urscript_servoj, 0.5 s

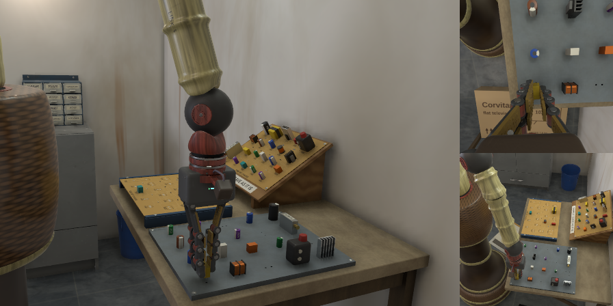R joints 58 34 46 83 0 17 -130, 309 -437 36, 0 0 -100, 95 -31 0, 11. Torso joints 413. Camera -152 -984 412, 67 71 -23, 73 -68 4
servoj([1.0050, 0.5902, 0.8000, 1.4525, 0.0032, 0.2956, -2.2620])
rq_move(234)
set_torso([0.413])

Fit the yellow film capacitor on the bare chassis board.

servoj([0.8384, 0.4216, 0.8339, 1.6181, -0.0069, 0.2646, -2.0851])
rq_move(255)
